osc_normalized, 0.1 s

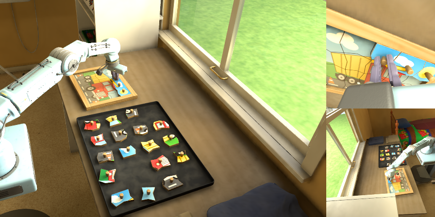R 654 458 802, 12 9 -99, 60 -80 0, 13. Base. Camera 254 -912 1689, 37 70 -61, 91 -41 7

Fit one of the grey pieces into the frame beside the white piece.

[0.000, 0.000, 0.000, 0.000, 0.000, 0.000, 0.31, 0.000, 0.000, 0.000]
